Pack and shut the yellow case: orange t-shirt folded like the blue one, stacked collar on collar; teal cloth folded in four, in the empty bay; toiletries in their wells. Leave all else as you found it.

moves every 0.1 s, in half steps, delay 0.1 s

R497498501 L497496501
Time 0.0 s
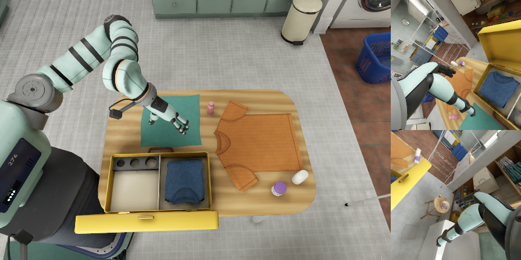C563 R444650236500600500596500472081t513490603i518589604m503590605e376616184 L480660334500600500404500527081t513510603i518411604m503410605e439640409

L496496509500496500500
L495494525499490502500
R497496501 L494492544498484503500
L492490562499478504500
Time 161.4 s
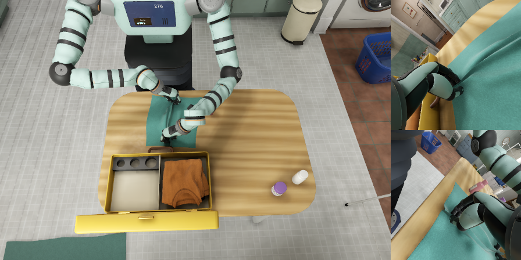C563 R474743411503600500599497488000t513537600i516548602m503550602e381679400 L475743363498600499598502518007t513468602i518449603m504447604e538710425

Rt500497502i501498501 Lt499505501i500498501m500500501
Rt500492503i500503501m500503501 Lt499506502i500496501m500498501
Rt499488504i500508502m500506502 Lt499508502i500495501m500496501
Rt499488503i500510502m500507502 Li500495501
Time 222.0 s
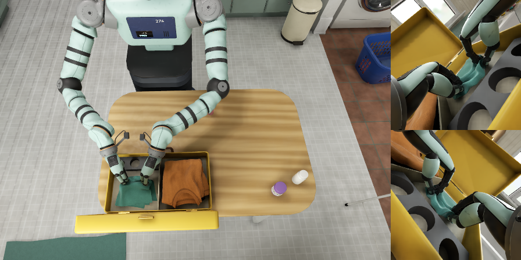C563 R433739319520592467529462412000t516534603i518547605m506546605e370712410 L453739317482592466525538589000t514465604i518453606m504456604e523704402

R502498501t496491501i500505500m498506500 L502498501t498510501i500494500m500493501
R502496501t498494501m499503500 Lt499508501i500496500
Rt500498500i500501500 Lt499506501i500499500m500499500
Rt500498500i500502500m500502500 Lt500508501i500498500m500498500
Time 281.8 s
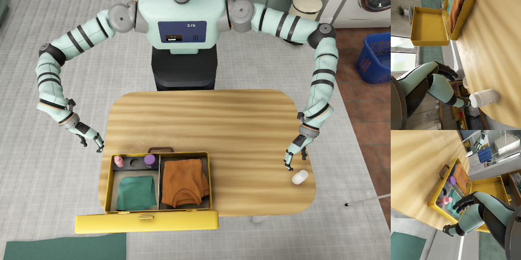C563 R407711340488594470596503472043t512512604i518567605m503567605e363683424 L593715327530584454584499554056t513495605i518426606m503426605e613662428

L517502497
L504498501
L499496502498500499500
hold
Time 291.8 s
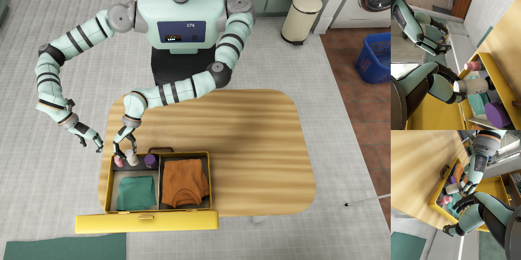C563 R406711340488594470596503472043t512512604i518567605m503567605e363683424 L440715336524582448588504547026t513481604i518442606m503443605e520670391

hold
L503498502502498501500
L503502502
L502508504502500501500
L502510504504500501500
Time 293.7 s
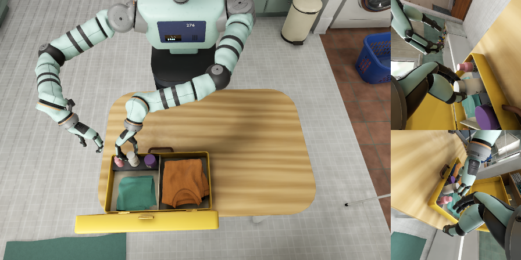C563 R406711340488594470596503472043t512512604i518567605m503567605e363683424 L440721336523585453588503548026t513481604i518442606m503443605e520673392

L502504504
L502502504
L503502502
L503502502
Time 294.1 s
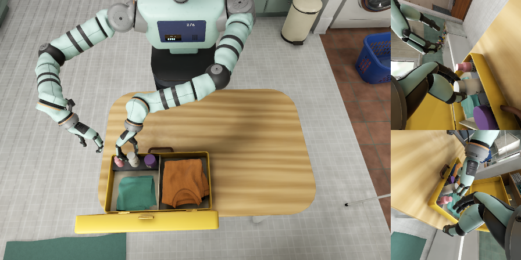C563 R406711340488594470596503472043t512512604i518567605m503567605e363682424 L440722336523585453588503548026t513481604i518442606m503443605e520673392

hold
hold
hold
L501500503
L501504503
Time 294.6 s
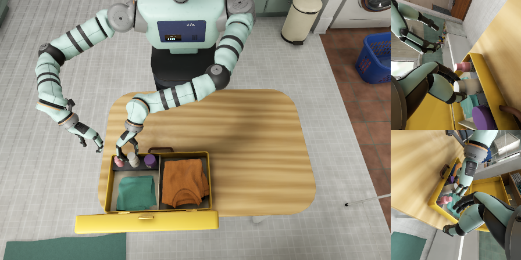C563 R406711340488594470596503472043t512512604i518567605m503567605e363682424 L440723336523585453588503548026t513481604i518442606m503443605e519674392

L503506502
L503504502
L503504502
L502502504
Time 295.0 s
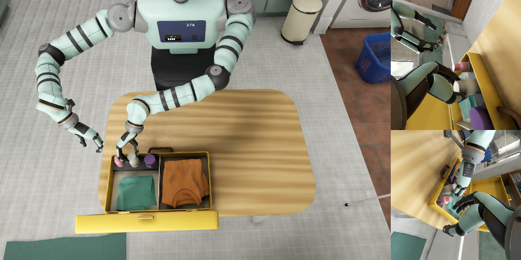C563 R406711340488594470596503472043t512512604i518567605m503567605e363682424 L440725336523585453588503548026t513481604i518442606m503443605e519675392

L502502504
hold
L503500502
Lt502489498i500509498m500504499
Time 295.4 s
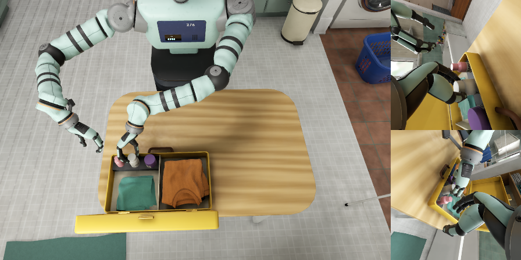C563 R406711340488594470596503472043t512512604i518567605m503567605e363682424 L440726336523585453588503548026t512481604i518442606m503443605e519675392

Lt502488497i500510497
Lt502487497i500511497m501505498
Lt502490498i500508498m501503499
Lt501497500i500502500m500501500
Lt500501500i500499500m499499500
Lt500501500i500498500m499498500
Lt500502500i500498500m500498500
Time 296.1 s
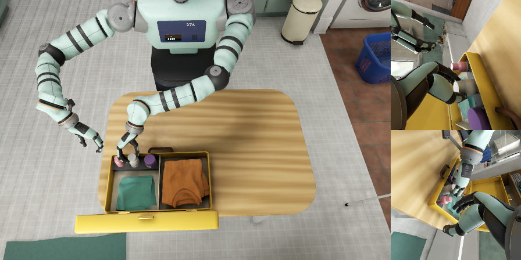C563 R406711340488594470596503472043t512512604i518567605m503567605e363683424 L440726336523585453588503548027t512482605i518442606m503442605e519675392

Lt500502500i500497500m500497500
Lt500505500i500493500m500494500
Lt500507500i500490499m500492500
Lt501505500i500493500m501494500
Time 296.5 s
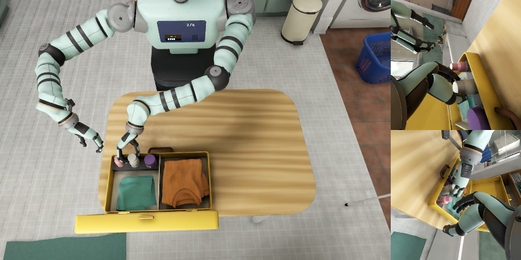C563 R406711340488594470596503472043t512512604i518567605m503567605e363682424 L440726336523585453588503548034t512484605i518438606m503438605e519676392

Li500498500
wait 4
Rt500499500i500502500
Rt500494501i499507501m500492498
Rt500487501i497514501m501478484
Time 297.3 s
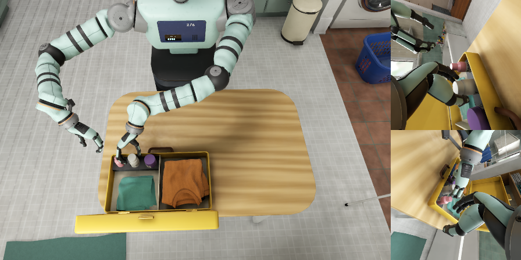C563 R406711340488594470596503472044t512511605i518568605m503567605e363682424 L440726336523585453588503548044t513489605i518432606m503433605e519676392

Rt501482499i496517499m502472468
Rt500484498i496514497m502479463
Rm501491474
Rt500495499
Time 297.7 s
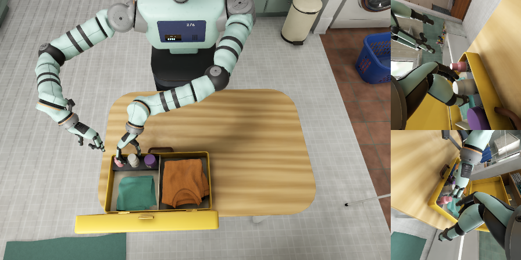C563 R406711340488594470596503472055t513495605i514585605m505539576e363682424 L440726336523585453588503548044t513489605i518432606m503433605e519676392

Rm500499495
hold
R503494502 L502488504
R503490502494498501500 L501474506
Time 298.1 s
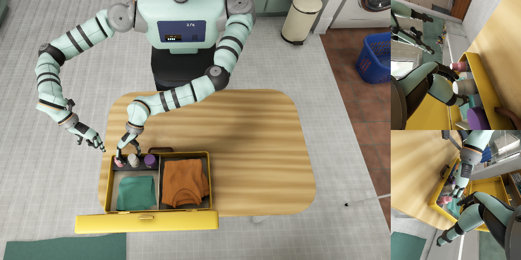C563 R406711340488594470596503472059t513490603i513587605m505537563e363682424 L440726336523585453588503548044t513489605i518432606m503433605e519676392

R502486504489498502500i500501499 L504462508
R504480505486496503500 L507454512
R504476505483494503500t500501501i500501500 L515452520498500499500i500499500m500499500
R507474504482494502500 L534454525496500495500
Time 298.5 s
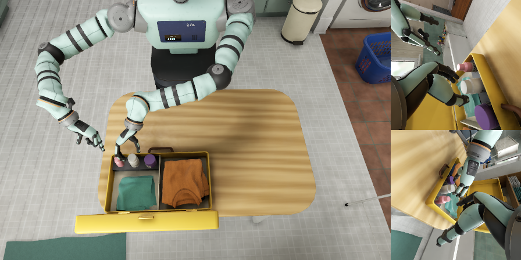C563 R406708340487592463596503474058t513490603i513585605m505536562e362682426 L440719337523585453588503548044t513489605i518432606m504433605e521672391

R508474503482494502500i500499500 L552462530496498495500t500501500m500498500e552470484
R509472501481494504500t500502501i500499500 L568468534496498495500m500499500
R511470502479494503500t500503501i500497501 L577472533497498493500t500502500i500499500m500499500
R511470502479492503500t500502501i500501500 L578478531497498493500m500499500
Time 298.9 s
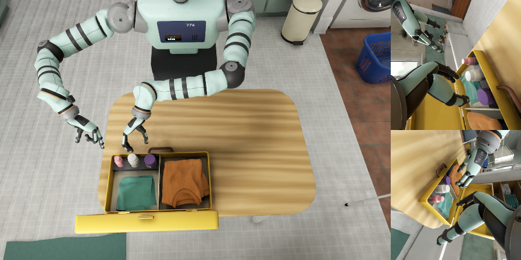C563 R408703340487585449598501478057t513491604i513585605m505536562e361683429 L451711343525583450588502548046t513490605i518431606m503431605e533666388

R512472501481492504500t500502500i500499500 L576484527t500502500i500498500
R517470497482494502500t500501500 L572488522499498497500m500499500
R524468492483494500500t500502500i500498500 L570492518499498497500m500498500
R532464488484494502500t500501500 L570492518t500501500
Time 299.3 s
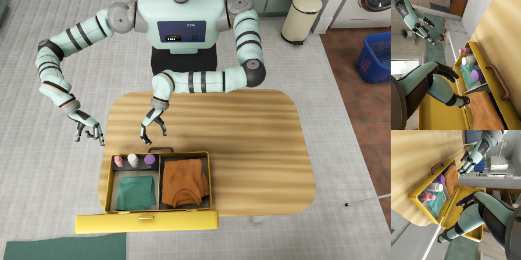C563 R410697339489576436599500483053t513494604i513584605m505536562e360684430 L467707349528581448587501549049t513492605i518430606m503430605e549662387

R538462483484494502500t500503501i500497501 L573492518t500501500i500499500
R543462479484494502500t500501500i500499500 L571492517t500501500
R547464477484494502500t500502500i500498500 L572492515t500502500i500498500m500499500
R550464473482494502500t500506501i500494501m500500499 L573494513499500497500e567488522
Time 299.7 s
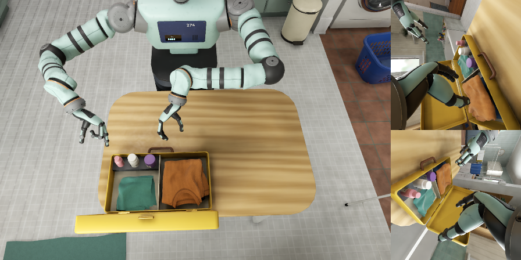C563 R418689335491568427599500488050t513496605i513581606m505536562e363684424 L482706352529580448587501549051t513492605i518429606m503429605e564661389

R554464471482494502500t500500499i500501500m500501500 L575494515m500498500
R555466469483494500500t500503500i500497500m500500499 L575494515t500501500
R555470469483494500500t500499499i500501499m500500501 L574494512t500501500i500499500
R553472468482494502500t500502500i500499500 L576494508500498500500t500501500
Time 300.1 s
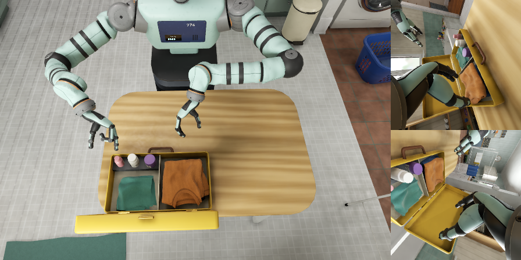C563 R430682327494558419600499493046t513499605i513579606m505537562e370686415 L498705355529580447587500548054t513494605i518427606m503427605e579659395

R550476469484494502500t500507501i500494501m500500499e545516458 L576496508t500502500i500498500m500499500
R545480470487496501500t500502500i500498500m500500499 L576496508498500499500
R543482469487496501500t500505500i500495500 L578496507m500498500
R541484468490496500500t500498499i500504499m500500501 L577494504t500501500
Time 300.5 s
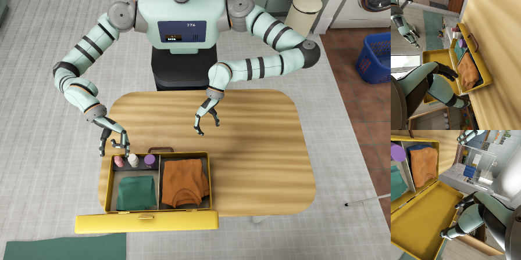C563 R442676318497548412600500497040t513503605i513575606m505537561e381688404 L517704357529579446587501549057t513495605i518426606m503426605e598657409

R538486465493498500500t500504500i500498500m501500500 L578496502t500501500i500499500
R536486464493500500500t500497500i500503500m500500501 L579496501
R537488463493498500500i500501500 L576496498t500502500i500498500m500499500
R537488460493498500500 L570496497
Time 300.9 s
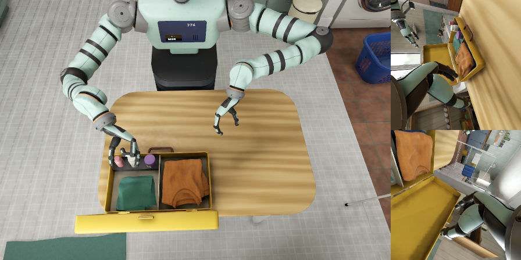C563 R450674311499543410600500499039t513505605i513575606m506537562e388688399 L533704357529579447587501549059t513496605i518425606m503425605e607656420

R534488458493498500500t500501500i500500499 L558498496499500497500m500499500
R533490455493498500500t500507500i500495500m500500499 L543498498
R533490455493498500500t500499500i500501500m500500499 L524498500
R531492454493500500500t500504500i500495500 L509496501
